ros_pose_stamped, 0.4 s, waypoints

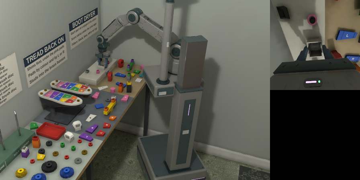R 468 463 81, -1 1 -100, -58 -82 0, 51. Base. Camera -1683 783 1174, 82 -23 -52, -25 -97 3
pose: {position: {x: 0.4684, y: 0.4628, z: 0.0813}, orientation: {x: -0.953, y: 0.302, z: 0.004, w: 0.002}}
gripper: {position: 0.0510}
base: {forward: 0.0000, left: 0.0000, turn_left: 0.000}

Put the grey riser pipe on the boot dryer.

pose: {position: {x: 0.4338, y: 0.4172, z: 0.1070}, orientation: {x: -0.953, y: 0.302, z: 0.005, w: 0.002}}
gripper: {position: 0.0481}
